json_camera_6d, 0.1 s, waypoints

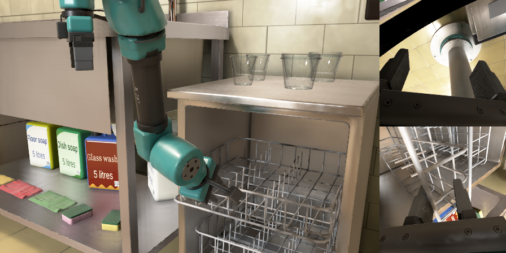R 53 153 822, 41 46 79, -33 88 -34, 33. L -254 -147 797, 0 97 23, 39 21 -89, 94. Camera 833, 0 -97 -23
{"right": {"position": [0.053, 0.153, 0.822], "rotation": [0.850, 0.124, -0.512, -0.332, 0.881, -0.338], "gripper": 0.033}, "left": {"position": [-0.254, -0.147, 0.797], "rotation": [0.920, -0.092, 0.382, 0.393, 0.215, -0.894], "gripper": 0.094}}

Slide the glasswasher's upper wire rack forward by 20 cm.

{"right": {"position": [0.010, 0.172, 0.750], "rotation": [0.857, 0.123, -0.500, -0.321, 0.887, -0.332], "gripper": 0.031}, "left": {"position": [-0.254, -0.147, 0.796], "rotation": [0.920, -0.092, 0.382, 0.393, 0.215, -0.894], "gripper": 0.094}}
